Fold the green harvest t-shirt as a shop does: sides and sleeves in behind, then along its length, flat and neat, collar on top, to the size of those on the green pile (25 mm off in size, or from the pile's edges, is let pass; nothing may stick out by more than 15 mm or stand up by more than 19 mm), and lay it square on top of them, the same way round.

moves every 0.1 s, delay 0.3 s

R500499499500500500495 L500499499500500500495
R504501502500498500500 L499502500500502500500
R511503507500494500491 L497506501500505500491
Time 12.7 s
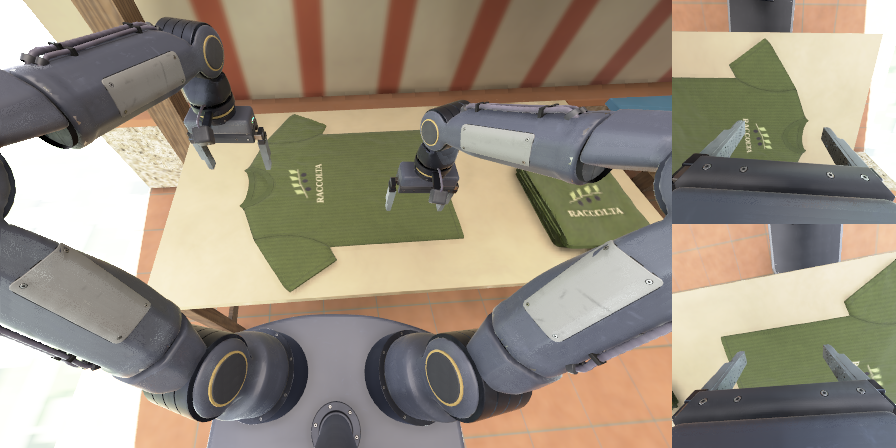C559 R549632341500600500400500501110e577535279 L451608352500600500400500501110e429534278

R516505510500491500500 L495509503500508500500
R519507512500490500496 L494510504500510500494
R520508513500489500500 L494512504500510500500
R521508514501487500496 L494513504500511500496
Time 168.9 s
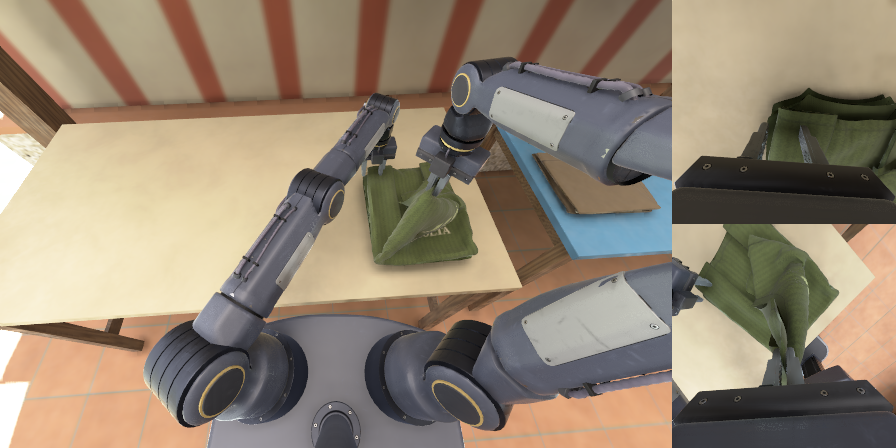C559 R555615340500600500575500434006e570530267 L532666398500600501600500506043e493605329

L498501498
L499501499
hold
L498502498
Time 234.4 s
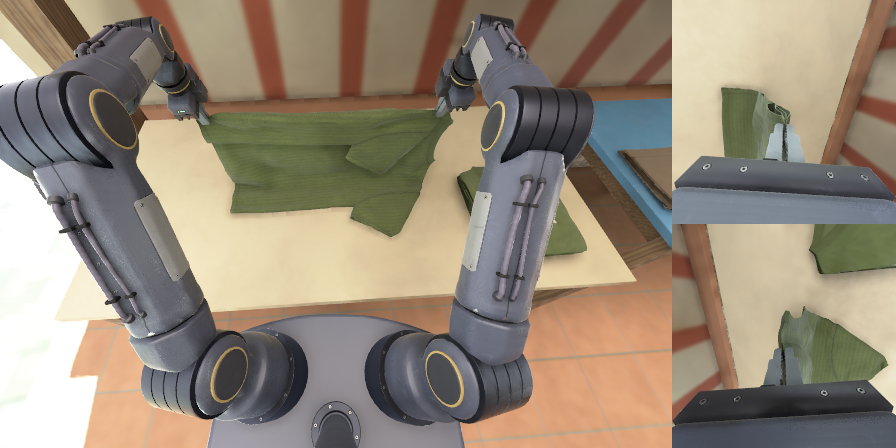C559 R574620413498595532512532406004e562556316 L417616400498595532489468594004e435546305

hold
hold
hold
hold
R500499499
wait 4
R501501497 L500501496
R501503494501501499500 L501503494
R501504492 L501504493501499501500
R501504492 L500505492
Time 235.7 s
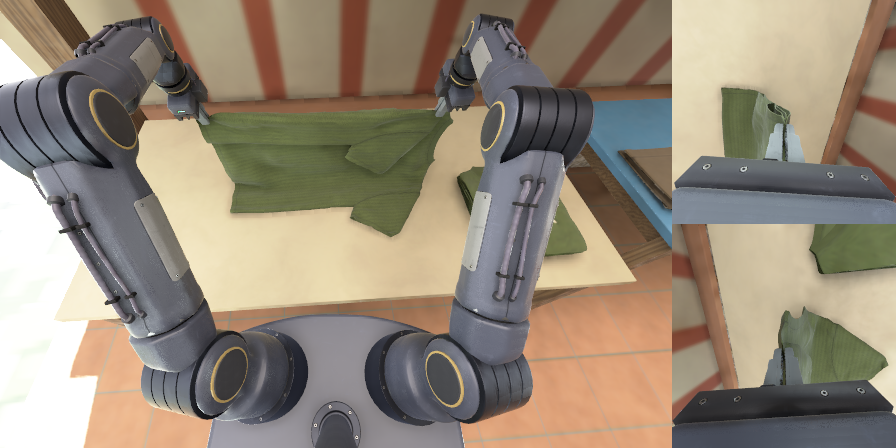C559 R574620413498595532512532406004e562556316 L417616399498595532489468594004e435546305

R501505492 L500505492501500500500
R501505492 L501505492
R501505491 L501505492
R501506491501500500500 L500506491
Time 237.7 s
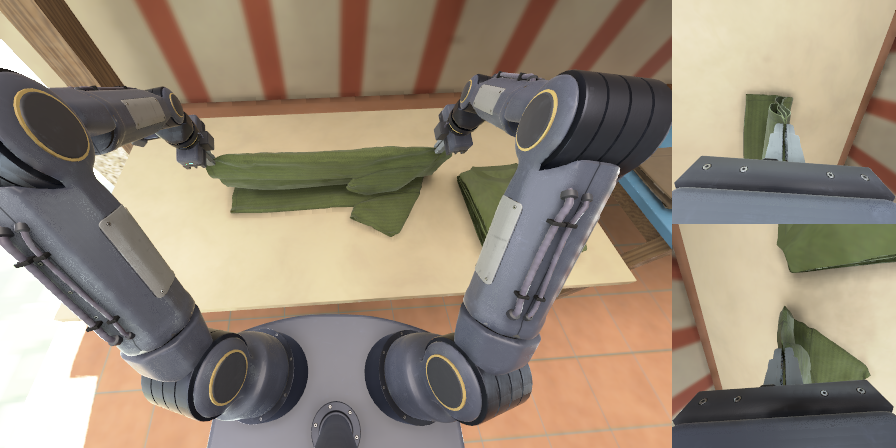C559 R576637393498593536511536407004e565545304 L419635379498593536489464592004e433538292

R500510487501500500500 L501510487
R501510487 L501510487501500501500
R501510488501500500500 L500511487
R501510488 L501511487501500500500
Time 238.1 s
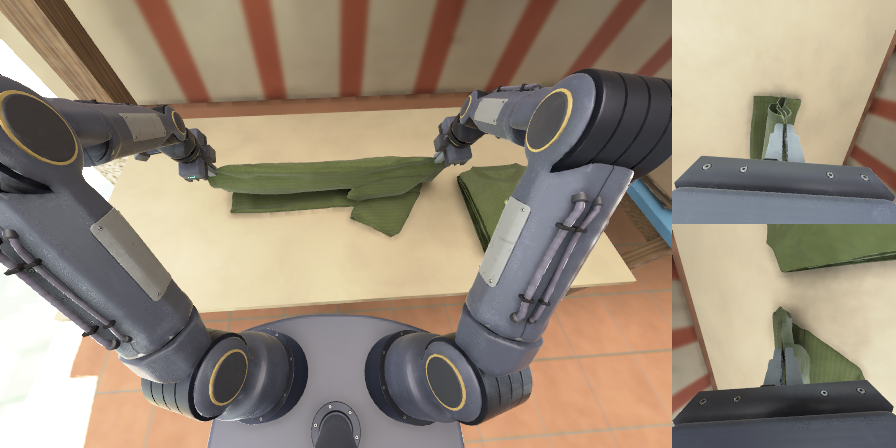C559 R576642388498593537511537408004e566543302 L419640374498593537489463592004e432538290

R501510487501500500500 L501511486
R501510487 L500510487
R501510487 L500511487
R501510488501500500500 L501511487501500500500
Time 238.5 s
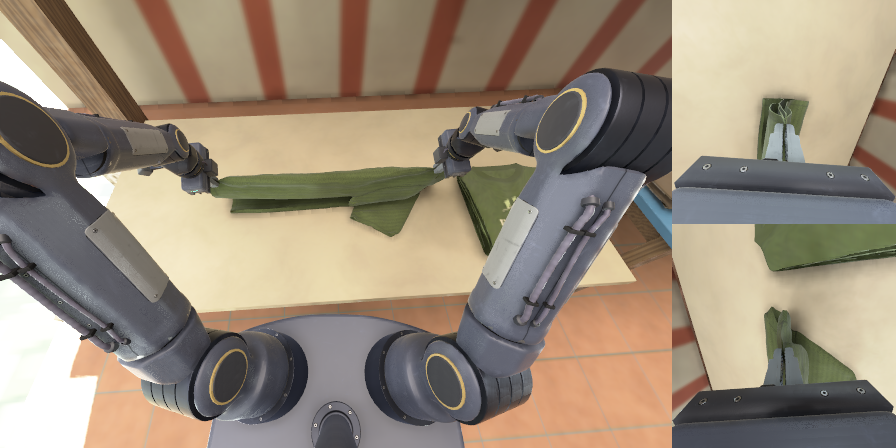C559 R576647383498592538511538408004e567543301 L420645369498592538489462592004e431537289

R501510488 L501511487
R501510488 L500511487
R500511488501500500500 L500512487501500500500
R500511488 L501512487
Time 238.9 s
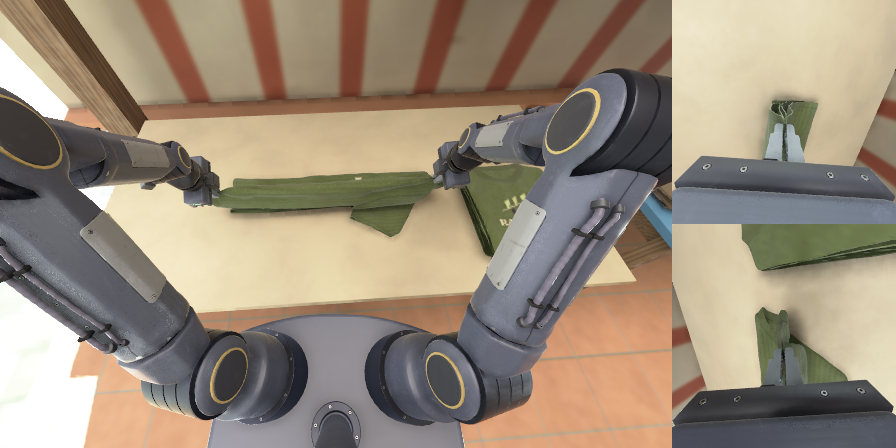C559 R576652378498592539511539409004e569542300 L420650363498592539489461591004e430537288

R501510488 L501511487
R501510489501500500500 L501511487
R501510488 L501511487501499501500
R501509489 L500510489
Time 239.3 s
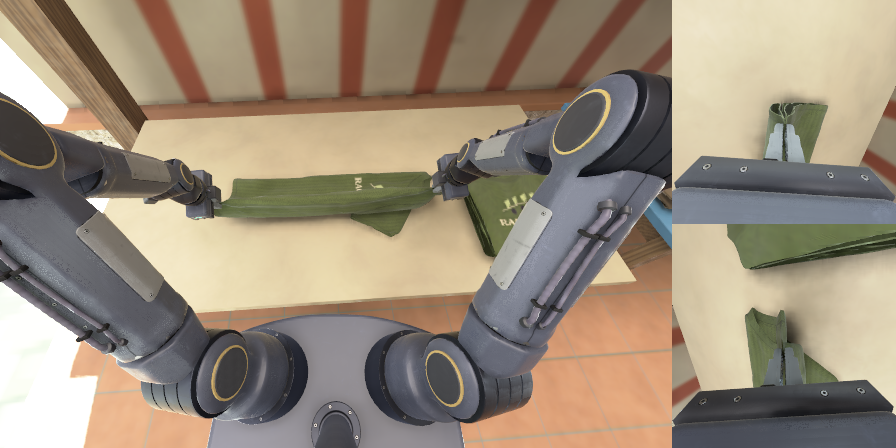C559 R576657373498592540511540409004e571543300 L420655358498592540489460591004e428538289

R501505493 L500506493
hold
hold
R500499500
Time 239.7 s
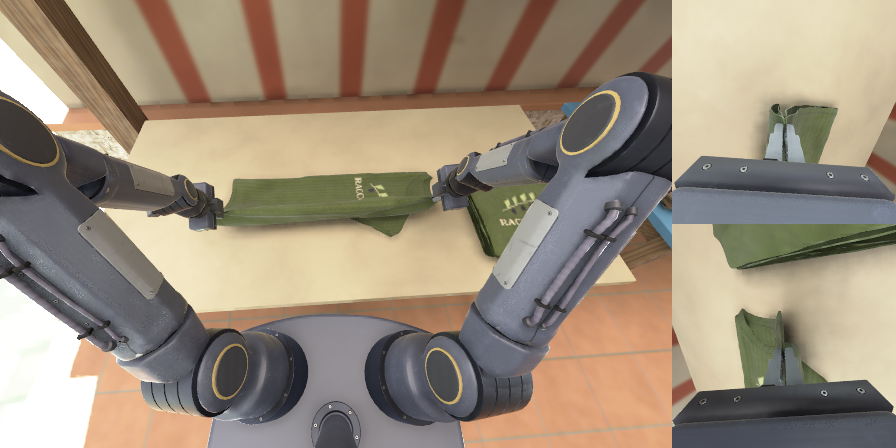C559 R577661369498592540511540409004e573543300 L420660354497591541488459591004e428539290

hold
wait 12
R500500497501501500500 L500500497500501499500
R500500494 L500500494
R500500492501500500500 L500500493501500500500
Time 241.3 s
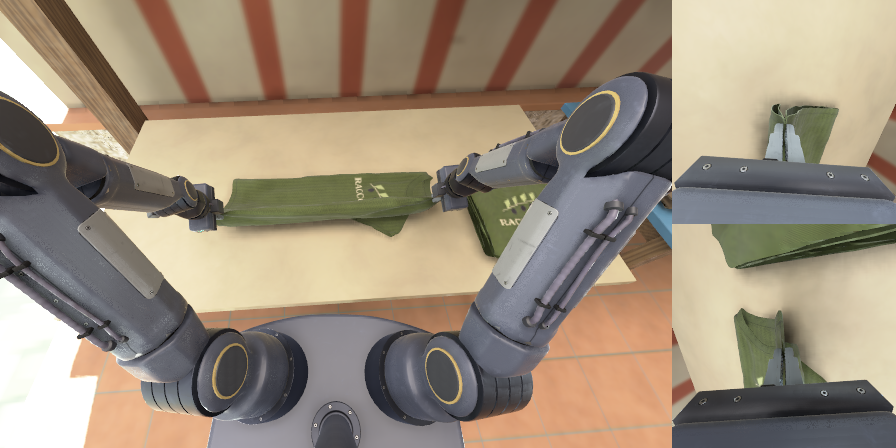C559 R577661369498592540511540409004e573543300 L420660354497591541489459591004e428539290

R501500492 L501500493
R501500491501500500500 L500500492501500500500
R501500491 L500500491
R500500491 L500501491
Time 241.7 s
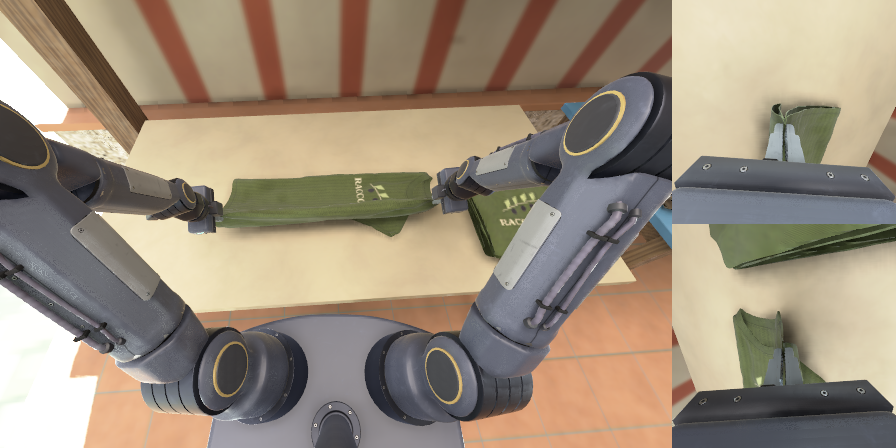C559 R577661367498591541511541410004e574543298 L421660352498591541489459591004e426539288

R501501492501500500500 L500501493501500500500
R501501492 L500500493
R501500494 L500500494
R500499496
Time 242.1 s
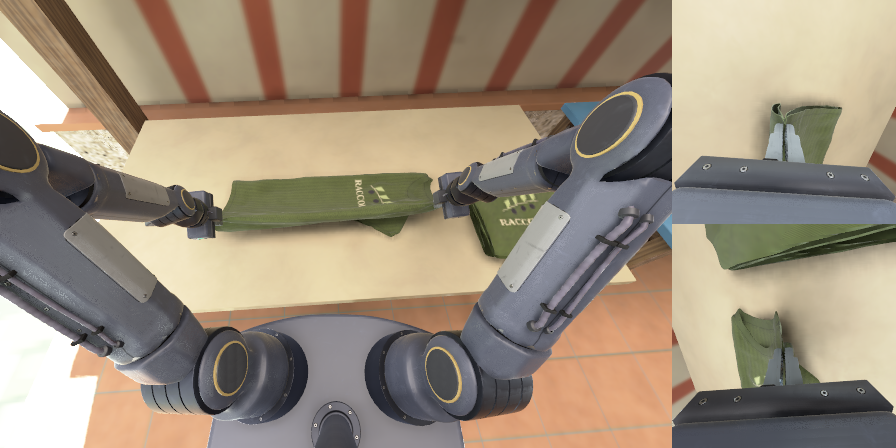C559 R577661364498591542511542410004e575542296 L421661349498591542489458590004e425538287

hold
L500499499
hold
hold
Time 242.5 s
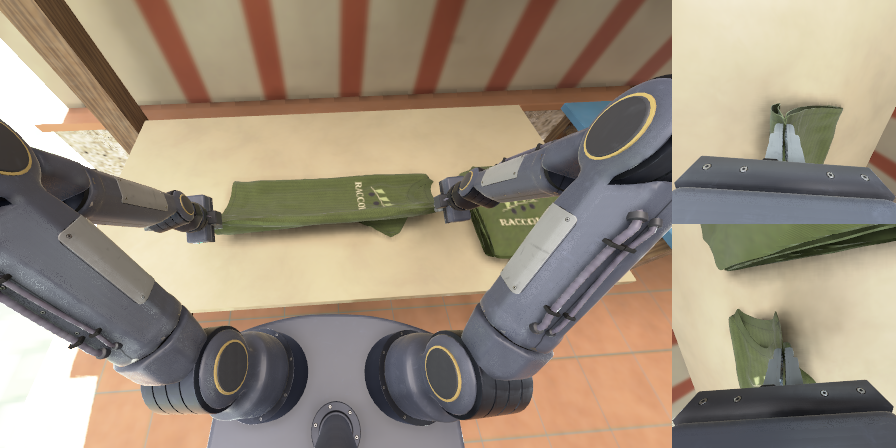C559 R577662362498591542511542410004e576542296 L421661347498591542489458590004e425538286

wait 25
R500502499501500500500 L500502499501500501500
R500504499 L500504499502500501500
R501506499502500500500 L500506499502500500500
R501506499 L500507499502500500500
R500507498502500500500 L500508499
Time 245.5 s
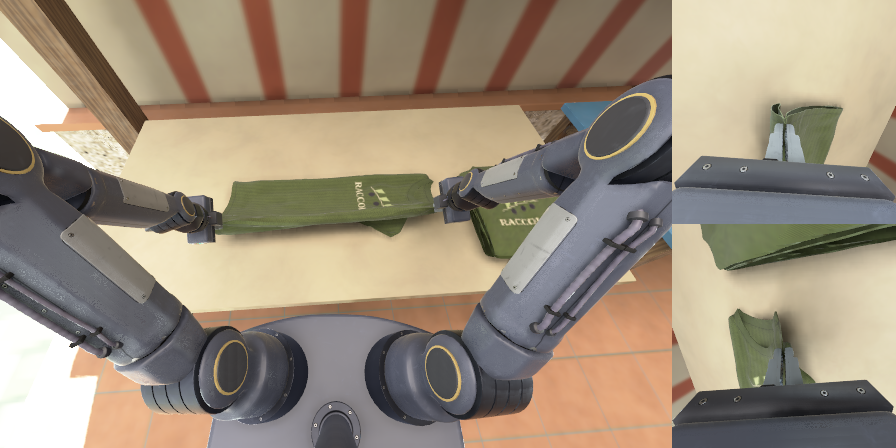C559 R577663362498590543511543410004e577542296 L421662347498590543489457590004e424539287

R500508498502500500500 L500508499501500500500
R500509498 L500508499
R501509496 L500510496
R500509494 L500510494
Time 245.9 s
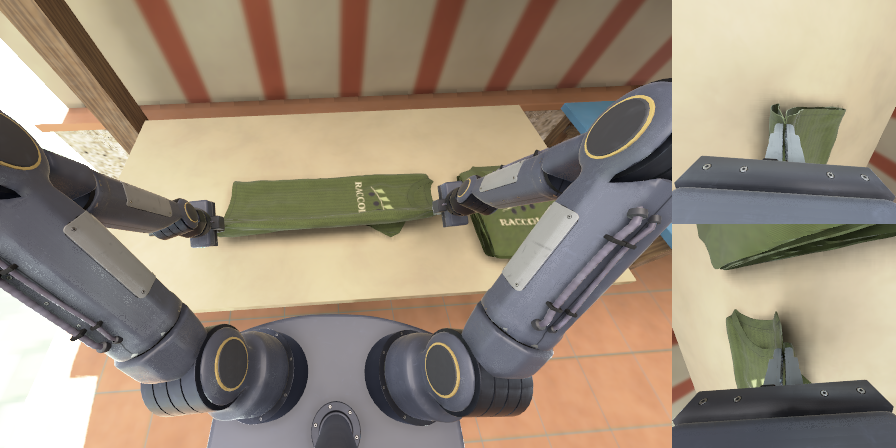C559 R577666362498589545511545411004e580545298 L421666347498589545489455589004e422541290

R500509493 L500510493
R500509492 L501510492
R501509492 L501509492
R501509492 L501508491
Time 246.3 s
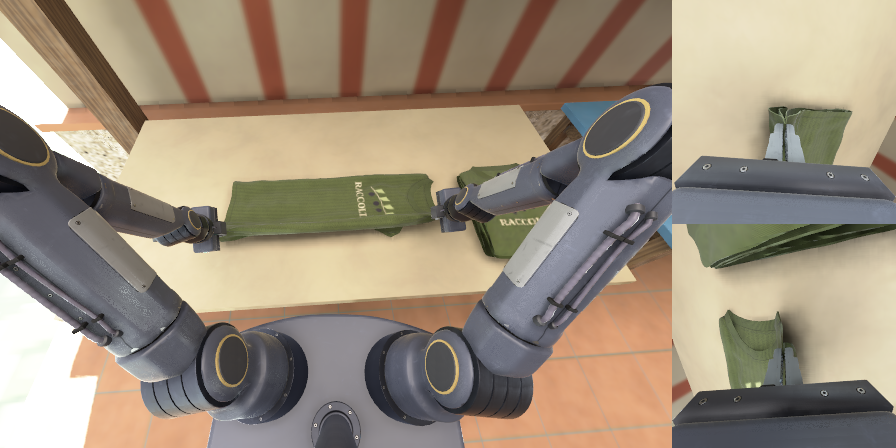C559 R577670360498589545511545412004e582547300 L421670345498589545489455589004e420544293

R500508492500500500500 L501509491
R500507491499500500500 L500508492499500500500e494506505
R500507491 L500507491
R500507492499500500500 L501507491499500500500
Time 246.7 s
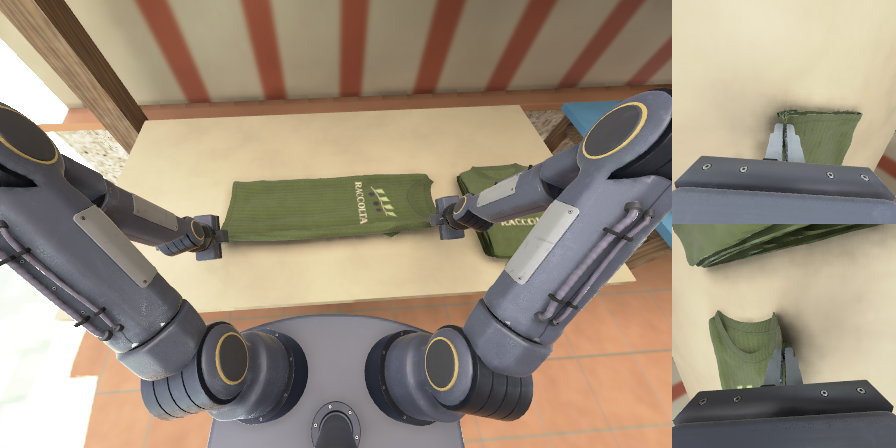C559 R577674357498589545511545412004e584549302 L421674342498589545489455589004e419546295

R500506493499500500500 L501507492
R500505493499500500500 L500505493
R500504493 L501504493499500500500
R500503493499500500500 L501504494
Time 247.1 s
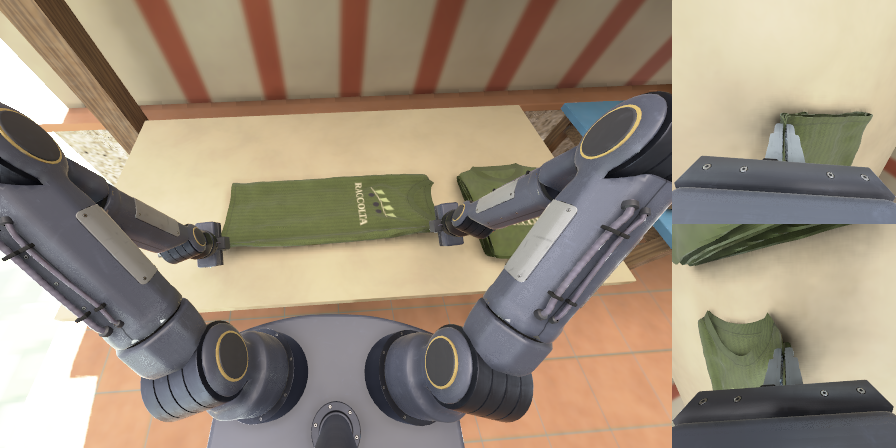C559 R577678354498590544511544411004e585551303 L422678339498590544489456589004e416548298

R501503494e504502500 L500503494
Re504502500 L500502496
hold
hold
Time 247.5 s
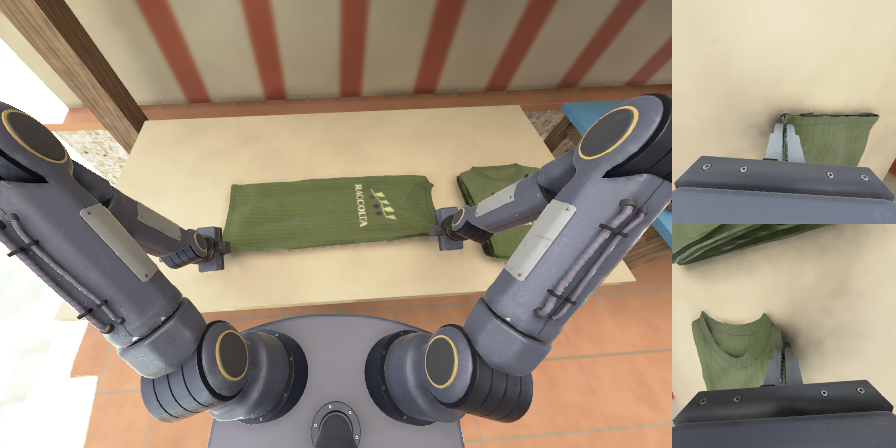C559 R577680351498591542511542410004e587552304 L422680336498590543489457590004e415550299

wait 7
L500499499499500500500
hold
hold
R500499499500500500516 L500500499500499500516
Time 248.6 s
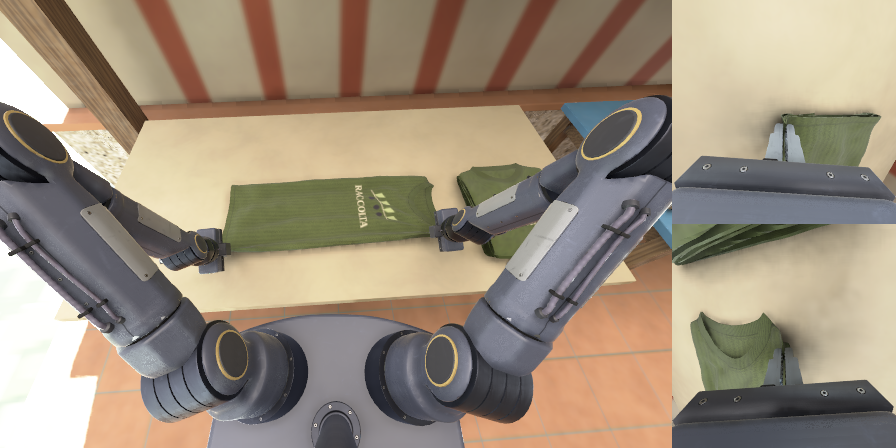C559 R577680351498591542511542410004e587552304 L422680336498590543489457590004e415550300

R500499499500500499531 L500500499500499500531
R500498498 L500498498
R500497497500500500540 L500496497500500500540
R500494497 L500494496500500500540
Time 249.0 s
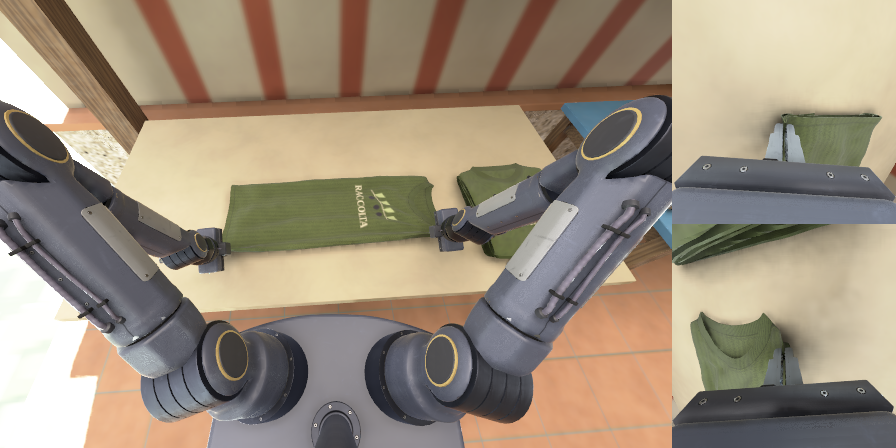C559 R577680351498591542511542410004e587552304 L422680336498591542489458590004e416550300

R500491496 L500491496499500500535
R500486495498500500500 L500487496498500500500
R500483495496500500506 L500483496496500500512
R499479498494500500500 L501479498494500500500
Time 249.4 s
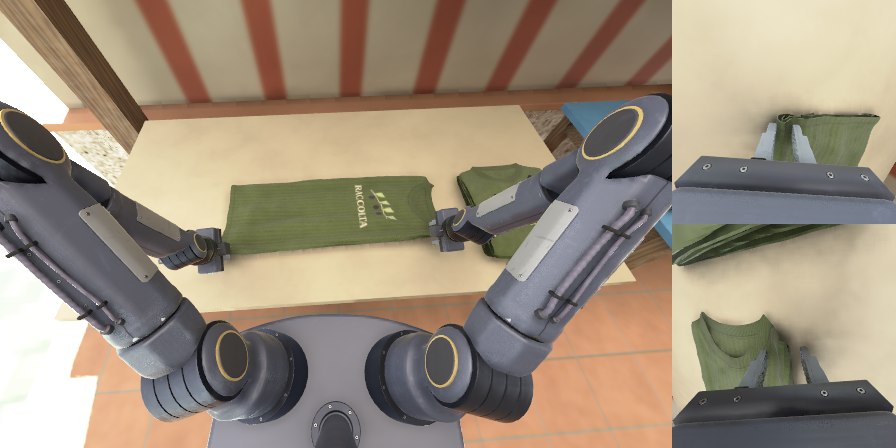C559 R577678350498591542511542410050e586550301 L422678335497591542488458590036e417547297

R498474503491500499505 L502474503492500500505
R495471510490500499500 L503471511490500499500
R493470517489500500500 L504470518489500499500
R492472521489500499500e468496504 L506471522489500499500
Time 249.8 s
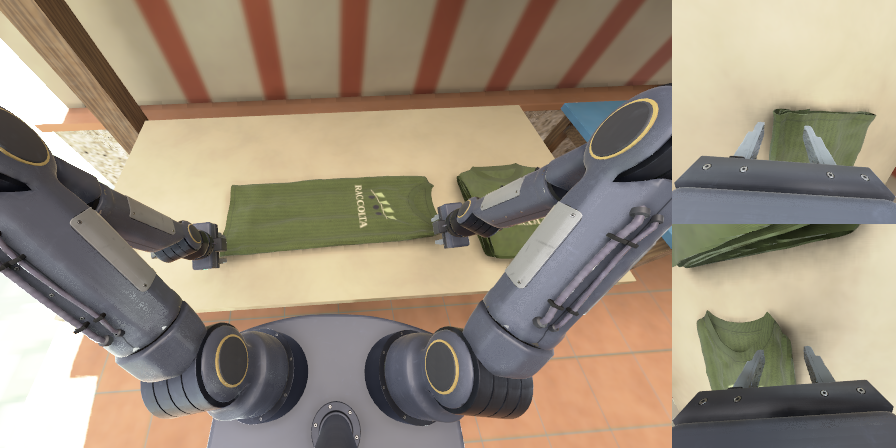C559 R577671349498593537511537408056e580544297 L422672334497593536488464592055e422542291

R489473523489500499500e470501509 L509473525488500499500
R486477522489500499500 L510478523489500500500
R488483517491500499500 L511483518491500500500
R493490509495500500500 L508490510
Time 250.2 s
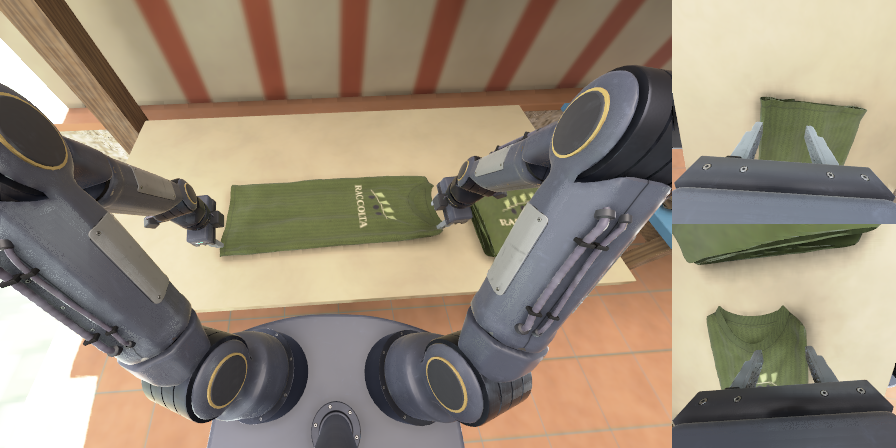C559 R574657357499598520512520403061e561539297 L424657343499598519488481597060e436536288

R497496502498500500500
L500499499500501500500
hold
L500499499500500500500
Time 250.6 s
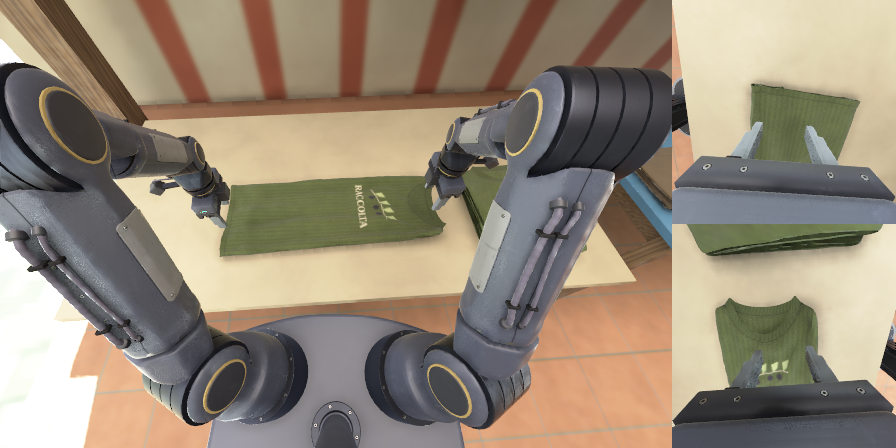C559 R570651363500600509511509401061e557541300 L428651349499600508488492599060e440536291

hold
L501499500
R496499498500503500500 L504499505500503500500
R491498496499506501500 L508498510499507500500
R488497496499508501500 L510498512499509500500
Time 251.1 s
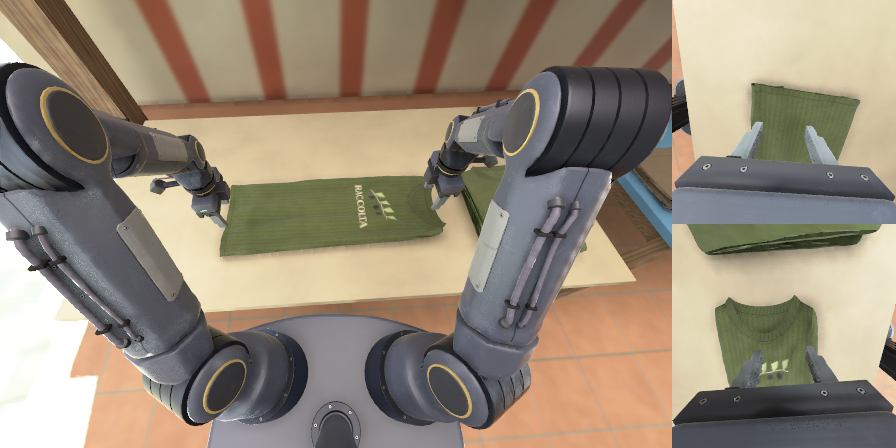C559 R569651363500600508511508401061e557541300 L428651349499600508488492599060e440536291

R487497495499510500500 L512497514499509500500
R486498494499511500500 L514497516499510500500
R485498494498511501500 L515497517499512500500
R484498495498512501500 L515498517499512500500e509507514
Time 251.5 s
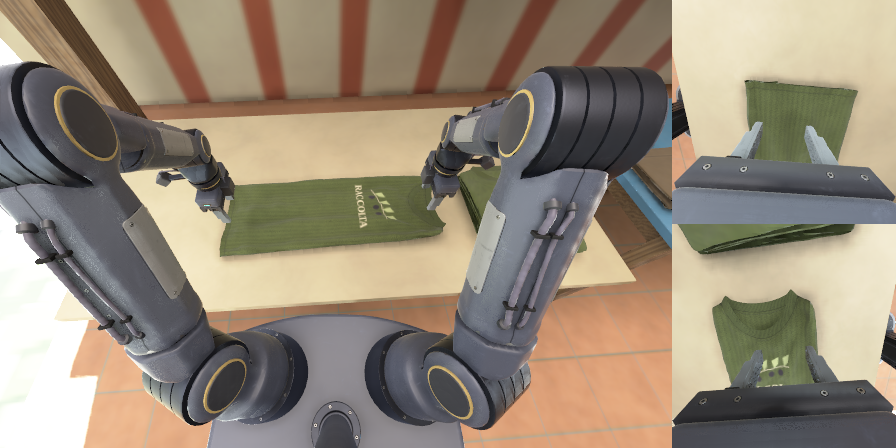C559 R565650362500600508502508400061e553540299 L432651354500600507499493600060e441538295

R482498495499513501500 L517498518499513501500
R481498494499513501500 L519498518499514501500
R480498494498514500500 L520498518498514500500
R479499494498515500500 L521499518498514500500
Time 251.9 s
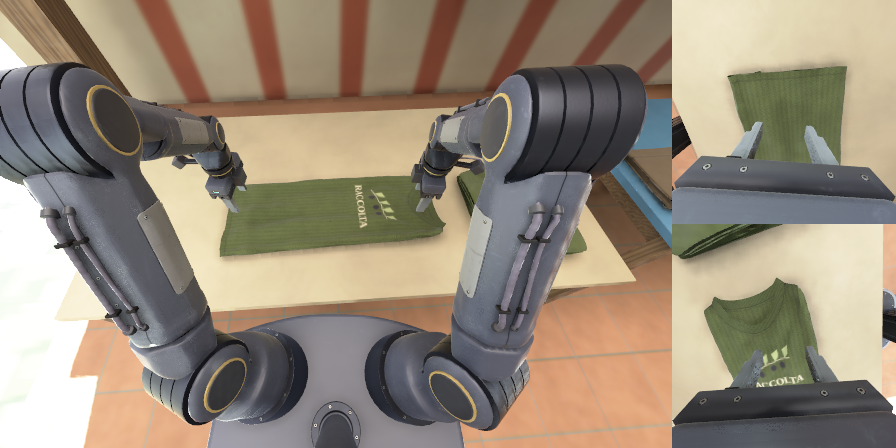C559 R558650360500600505483505401061e548540298 L438650362501600505516495599060e445541300

R479499495498515501500 L521499517498515500500
R479499495498516501500e480503499 L523499516499516500500
R479499495498516501500e479504499 L523499516499516501500
R477500495499516501500 L525500516499516501500
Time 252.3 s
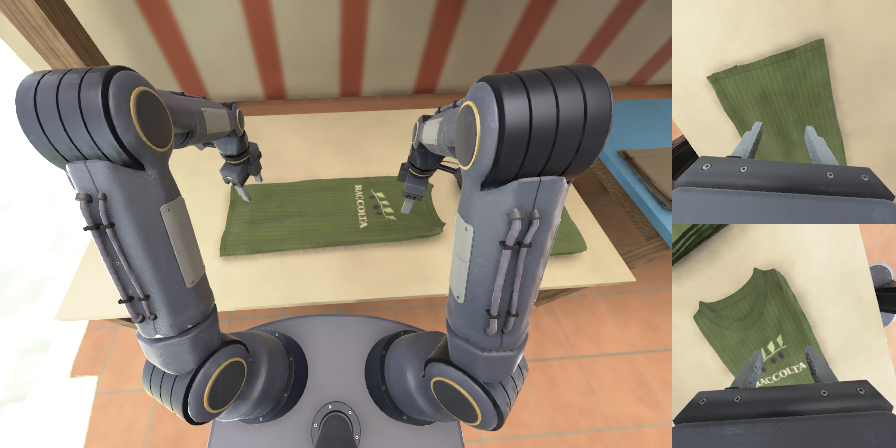C559 R550650358501600502462502407061e541540297 L447650370501600502537498593060e448545307

R477502495500517500500 L527501515500517500500
R478503495500517500500 L526503514501518499500
R478504496500517500500 L527504514501518500500
R477506496500518500500 L528506513500517500500
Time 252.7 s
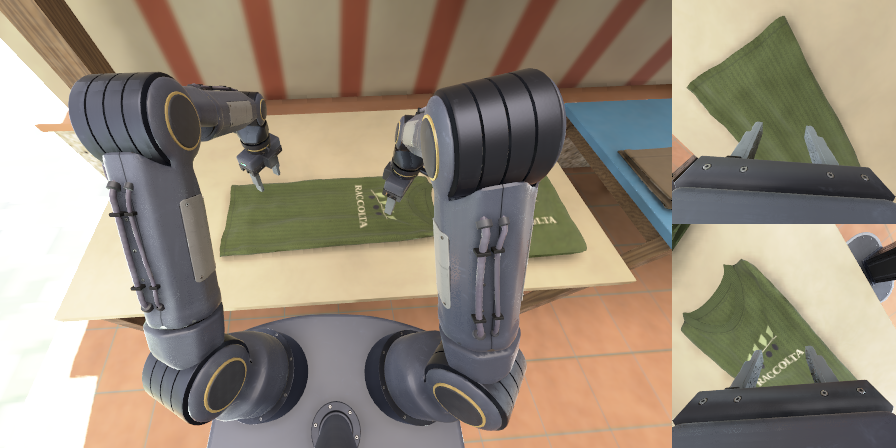C559 R540650356500600500441500420061e532541295 L458650378500600499559501581060e452550312

R478508496500518500500 L529507512500517500500
R478508496500517501500 L528508512500517500500
R478508497500516501500e479510499 L528509510500517500500
R478510497500517500500 L528510509501517499500
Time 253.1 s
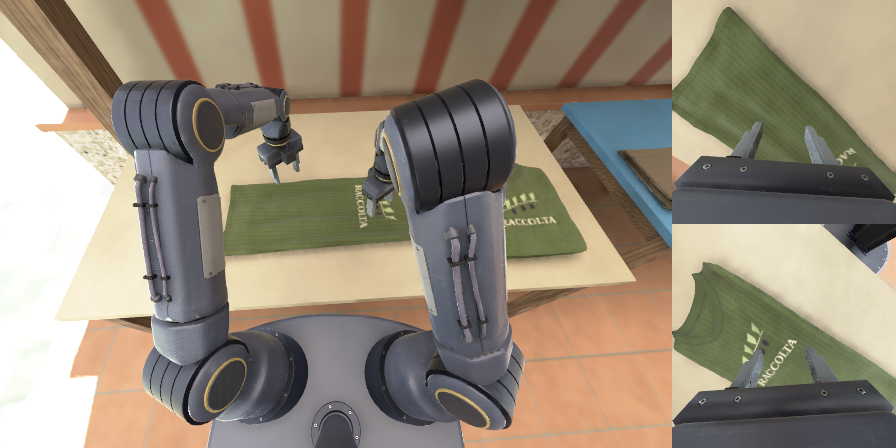C559 R530652355500600500421500439061e523544294 L470652384500600500579500562060e457555318

R478510497500517500500 L527510507501516499500e515515510
R478511497500514500500 L526510506500514500500
R479512498500512500500 L526511505500512500500
R477514498500511501500 L527514504501511500500
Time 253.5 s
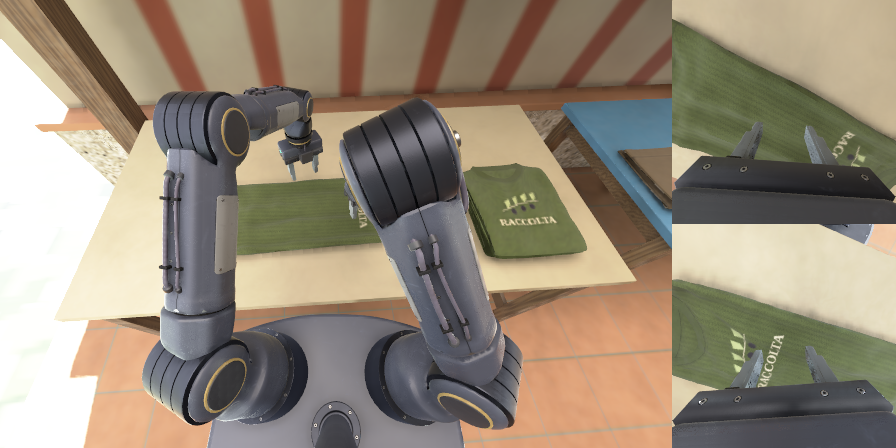C559 R521656354500600500409500458061e516547293 L480656388500600500591500542060e460560322

R478515498500510501500 L525515504501510500500
R482516498500509500500 L521516503500510500500
R485517499500508500500 L516518501500509500500
R489518499500506500500 L510518500500506500500
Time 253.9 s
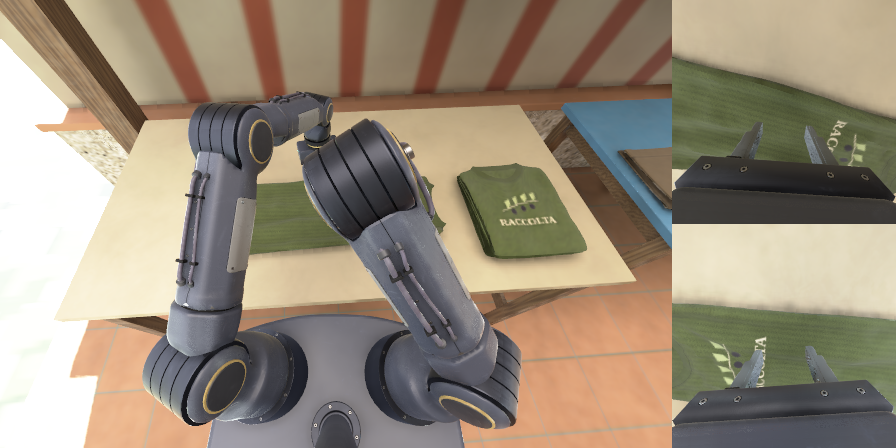C559 R510662353499600500402499478061e506554293 L493662391500600500598500522060e469569326

R494519499500504500500e490514506 L506518500501504500500
R497519499501503500500 L504519499
R498517499 L502518499500502499500
R499511499500501501500 L501511499
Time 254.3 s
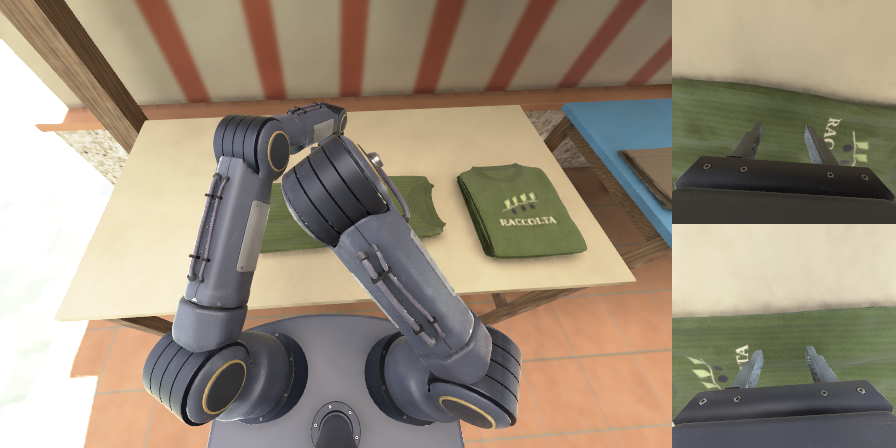C559 R504669353500600500401500489061e502558295 L499669392500600500599500511060e471574328

hold
R500499499500500500500
hold
hold
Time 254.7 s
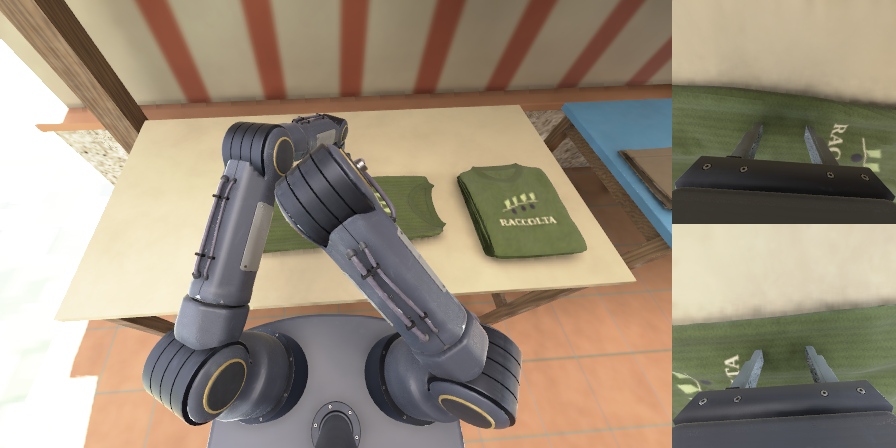C559 R503677353500600500400500492061e500562297 L500677392501600500600499508060e472579330

R501499499
R501500499 L500501499
R501502499 L500502498
R501505499 L500504498500500501500
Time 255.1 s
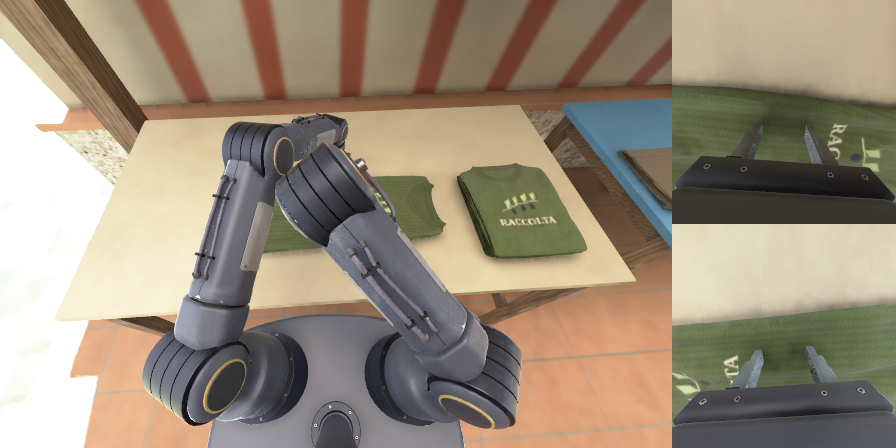C559 R503676353500600500400500492061e500562297 L500676392501600500600499508060e472578330

R500506499 L500506498
R500505499 L501506498
R500504499 L500504498
R501503499 L500502499501500500500
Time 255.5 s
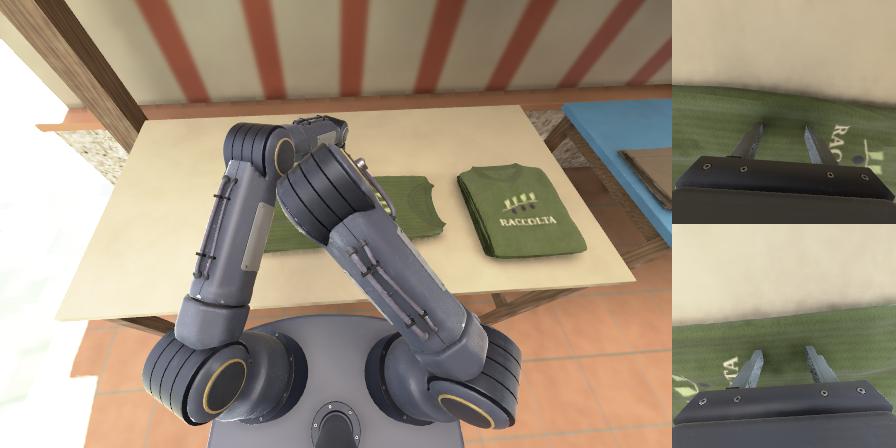C559 R503678353500600500400500492061e500563298 L500678392500600500600500508060e472579331

L500501499
hold
hold
hold
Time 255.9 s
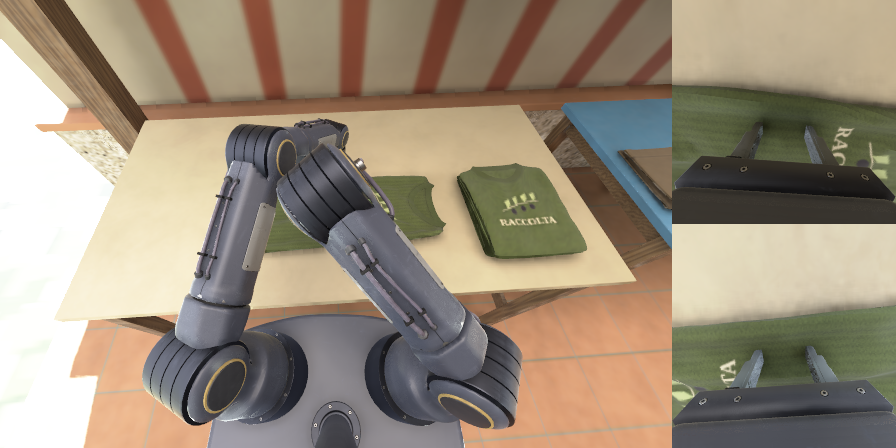C559 R504680353500600500400500492061e500564299 L500680392500600500600500508060e473580331

hold
R500501500 L500501499
R500502500 L500502499
R500503499 L500503499
R500502499 L500503499
R500502499 L500503499
R500503499 L500503499
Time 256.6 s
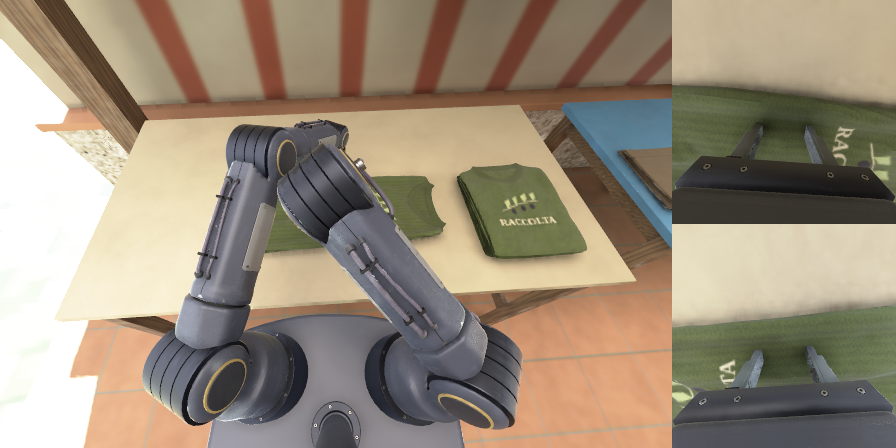C559 R504681353500600500400500492061e500565299 L500681392500600500600500508060e473580331

R500503499 L500504499
R500503499
hold
hold
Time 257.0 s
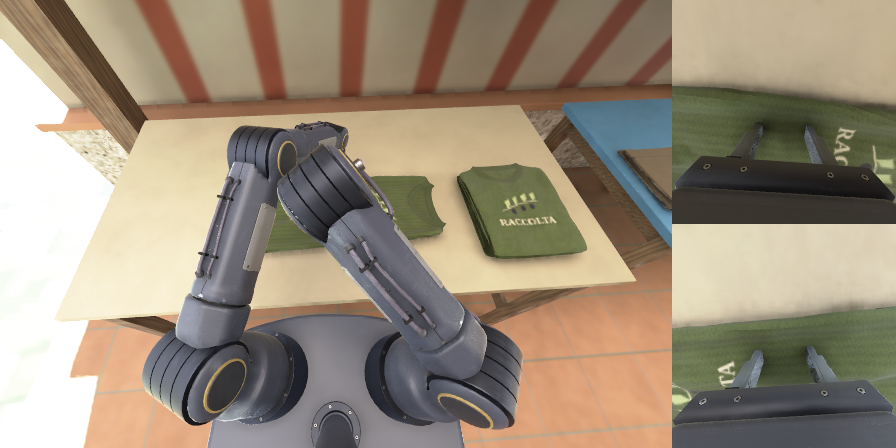C559 R504682353500600500400500492061e499565300 L500682392500600501600500508060e473581331

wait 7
R500502499500500500492 L500503499500500500492
hold
R500503499500500500492
hold
R501502498
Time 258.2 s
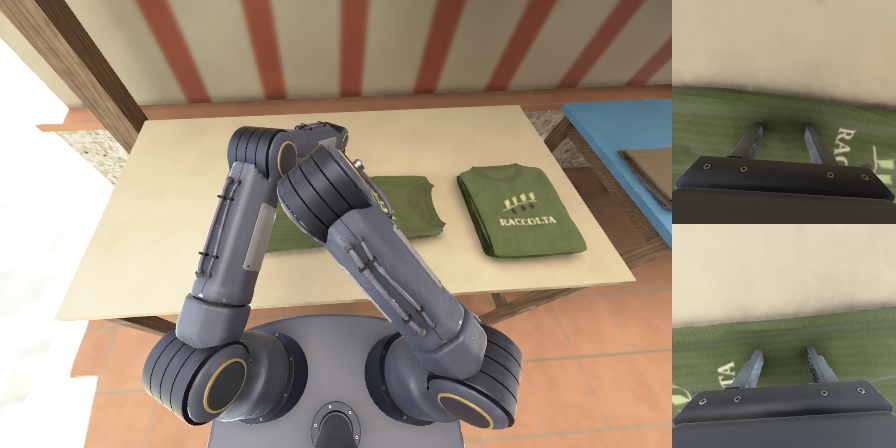C559 R504682353500600500400500492061e499566300 L500682392500600500600500508060e473581332

hold
R501502498500500500496 L500503498500500500496
hold
R500503499500500500494 L500502498499500501494
L500503498
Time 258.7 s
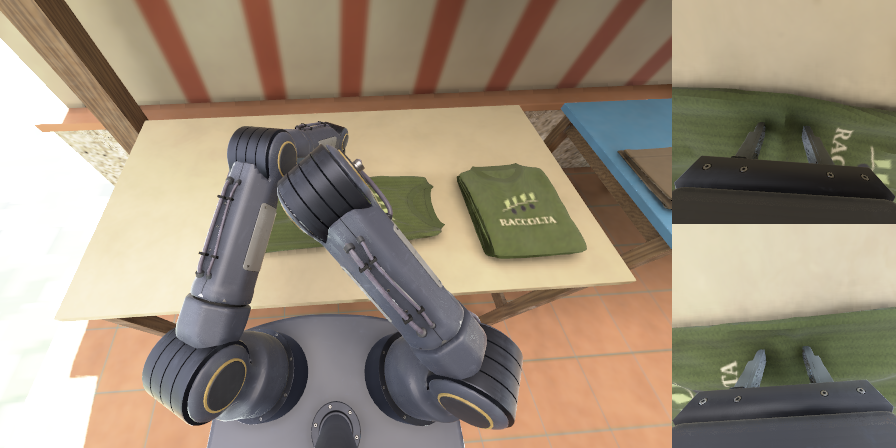C559 R504682353500600500400500492049e499565300 L500682392500600501600500508049e473581332

R500502498500500500495 L500503499500500500495
hold
R500502499500500500494 L499503498500500500494
R501503499
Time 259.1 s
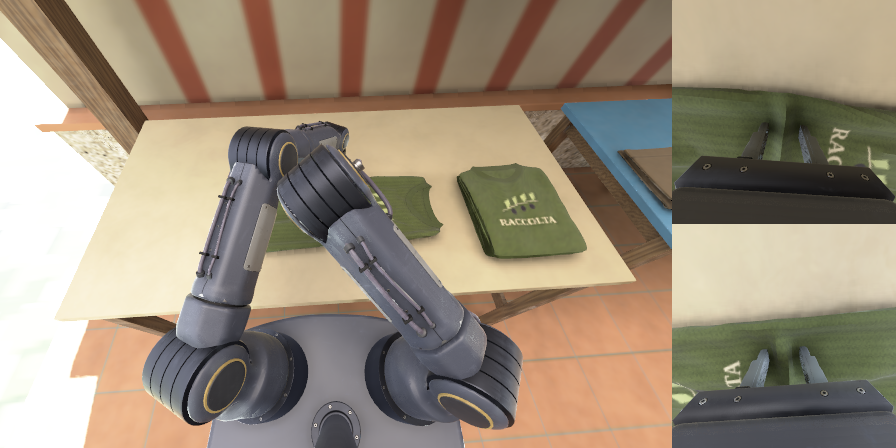C559 R503682353500600500400500492039e499565300 L501682392500600500600500508039e473582332

R501503499500500500495 L499503498500500500495
hold
R500502498500500500493 L500503498499500501494
hold
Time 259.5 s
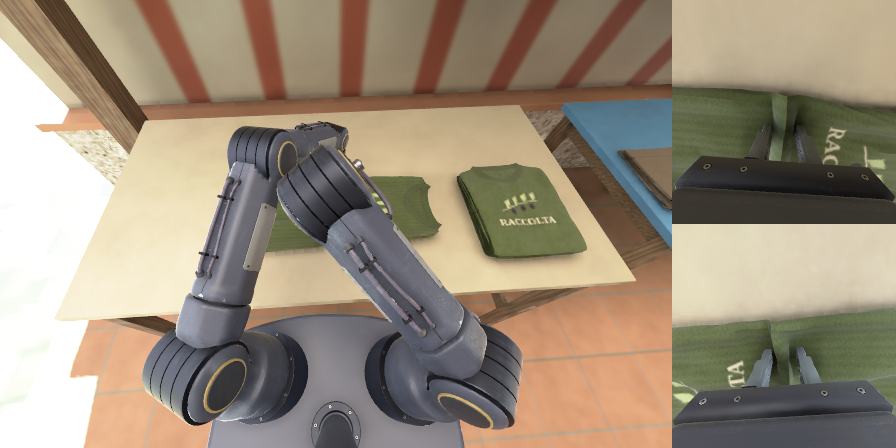C559 R504682353500600501400500492030e499565300 L500682392500600501600500508029e473581332

R501503498499500500495 L500503498500500500495
hold
R500503499500500500494 L499504499500500500494
hold
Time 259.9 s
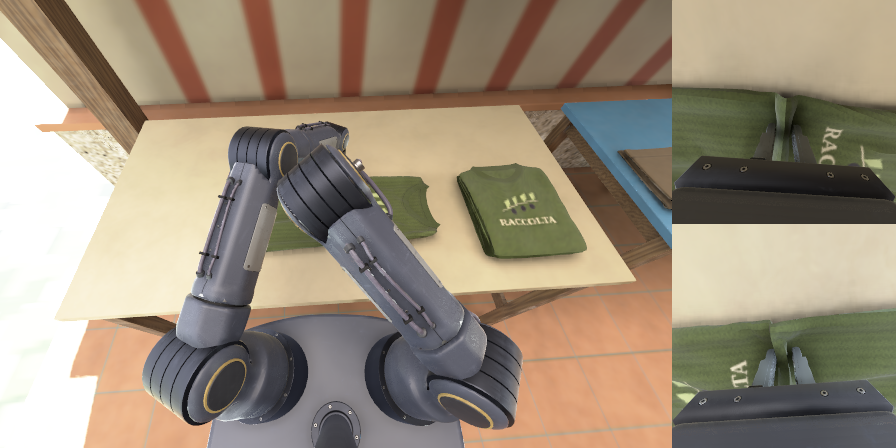C559 R503682353500600501400500492019e499565300 L501682392500600500600500508019e473581332

R500502498500500500493 L499503498499500500493
R500502498500500500493 L499503498499500500493
R500503498500500500495
hold
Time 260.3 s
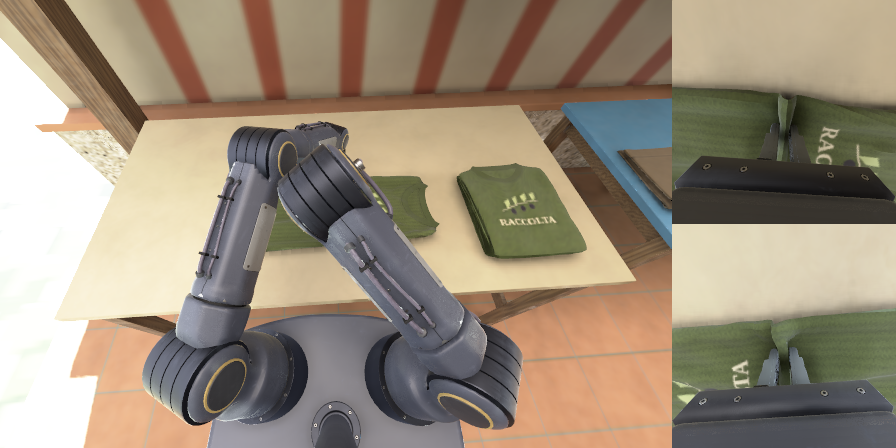C559 R504682354500600500400500492010e499565300 L500682392500600501600500508008e473582332

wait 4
R499502498
hold
hold
R500503499
hold
hold
